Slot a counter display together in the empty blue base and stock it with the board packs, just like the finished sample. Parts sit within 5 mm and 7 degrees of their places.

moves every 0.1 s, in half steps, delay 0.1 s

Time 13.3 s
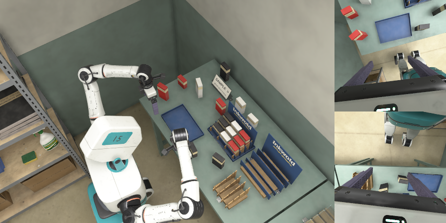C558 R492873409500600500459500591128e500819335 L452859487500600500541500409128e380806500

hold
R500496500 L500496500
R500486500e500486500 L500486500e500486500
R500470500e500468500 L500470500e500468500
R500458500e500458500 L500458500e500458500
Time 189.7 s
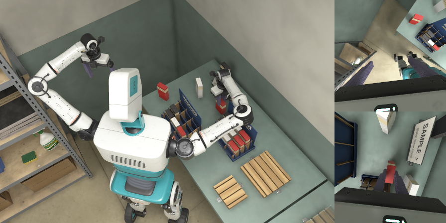C558 R550902514500600500586500552027e565820440 L392828510500600500597500474128e336775463

R469410475500502500500
R456410468
R448412462
R446414461498502502500
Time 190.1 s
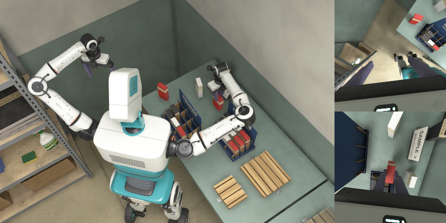C558 R543883508500600501586499551027e566813435 L392828510500600500597500474128e336775463

R444418459e495464484
R442420459e491462486
R438422455
R436424453498502500500
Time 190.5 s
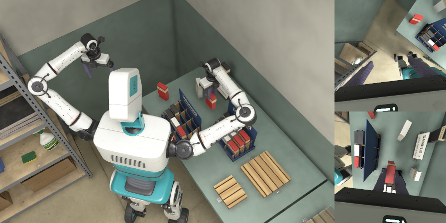C558 R531865499500600501586500550027e565805432 L392828510500600500597500475128e336775463

R434428451
R429438449
R427454447498502502500
R425474448e486470497
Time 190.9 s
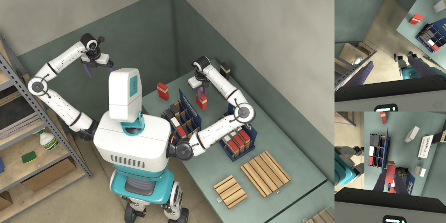C558 R516851488500600501587500549027e562799430 L392828510500600500597500474128e336775463

R432504453e488476499
R442534461500502500500
R454568468
R465590476
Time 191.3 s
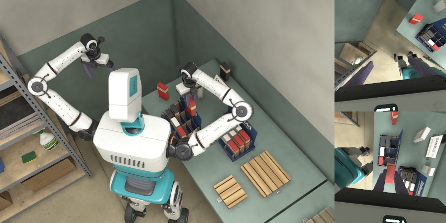C558 R502854478500600501588499548027e560796431 L392828510500600500597500474128e336775463

R477600485
R488598491
R494576494e507522512
R496550498500500502500e502512508
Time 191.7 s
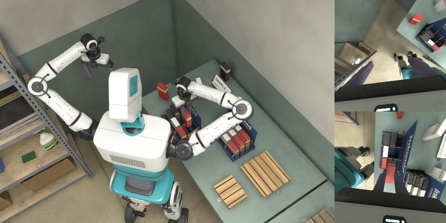C558 R498875475500600500588500548027e562802435 L392828510500600500597500474128e336775463

R498522500
R500506500
hold
hold
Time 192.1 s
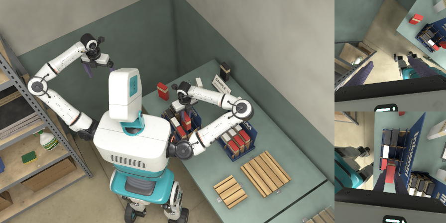C558 R498880475499600500588501548027e562803436 L392828510500600500597500474128e336775463

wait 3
R500514498
R500530498
R500538498
R500536500
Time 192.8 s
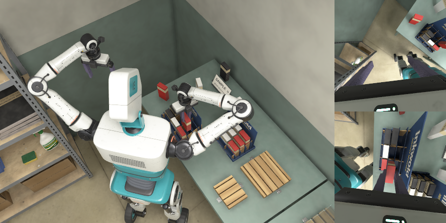C558 R498884475499600500588500548027e562805437 L392828510500600500597500474128e336775463

R502536500
R502536500
R502536500
R500536500
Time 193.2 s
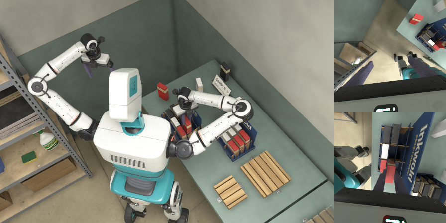C558 R498892475499600500588501548027e563809439 L392828510500600500597500474128e336775463

R498538500
R500538500e497510512
R500538500
R500534500
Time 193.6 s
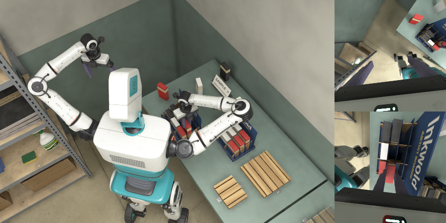C558 R498901475499600500588500548027e562812442 L392828510500600500597500474128e336775463

R500528500
R500518500
R500508500
hold
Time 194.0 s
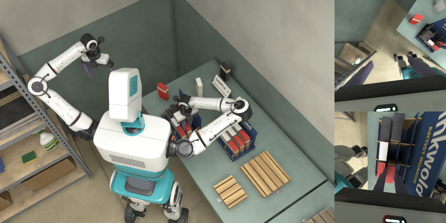C558 R498906475499600500588501548027e562814443 L392828510500600500597500474128e336775463

hold
R500500500500500500510
hold
hold
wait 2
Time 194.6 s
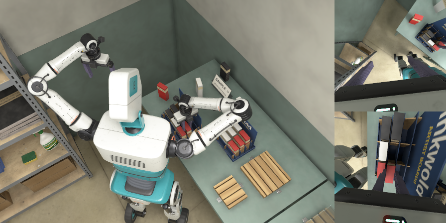C558 R498906475499600500588501548037e562814443 L392828510500600500597500474128e336775463

hold
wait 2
R500484500
R500462500
R500436500
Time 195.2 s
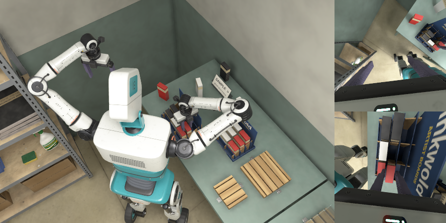C558 R498904475499600500588501548037e563812442 L392828510500600500597500474128e336775463

R500416500e499462474
R500404500e497456472
R502400502e495460474
R506410510
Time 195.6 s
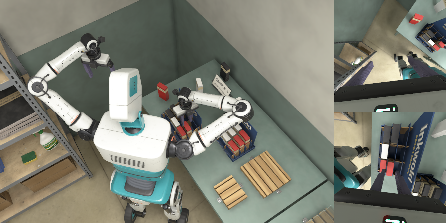C558 R498885475499600501588500548037e562804436 L392828510500600500597500474128e336775463

R515428525498500500507
R532448549
R549466568
R564486575
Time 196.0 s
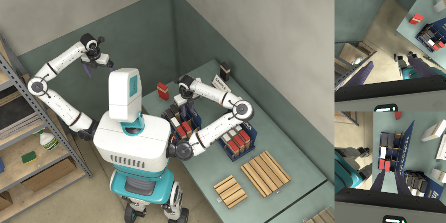C558 R503871482499600500588501548037e562802435 L392828510500600500597500474128e336775463

R574504575e500510508
R581520570
R585528566
R587536558
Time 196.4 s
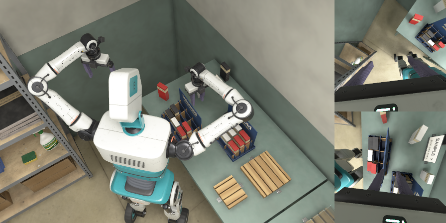C558 R519872498498600499588502548044e563806437 L392828510500600500597500474128e336775462

R591540552
R594542544
R594544538
R596546533e504520504
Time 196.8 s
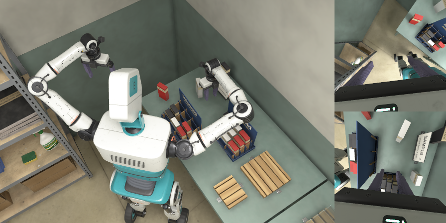C558 R539880509498600499588502548044e564812438 L392828510500600500597500474128e336775462

R597546527502500496500
R599544519
R601544511
R602540505
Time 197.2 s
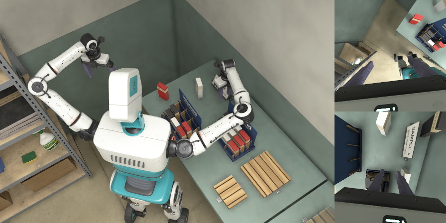C558 R560889514499600499588501548044e565817440 L392828510500600500597500474128e336775462

R598534499
R576524494
R550514494
R526506497
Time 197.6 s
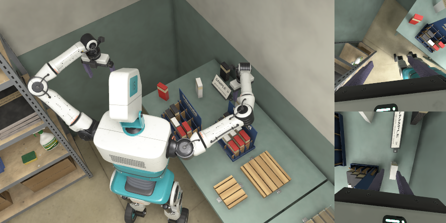C558 R578896514499600500588501548044e566822440 L392828510500600500597500474128e336775462

hold
hold
hold
R500514502
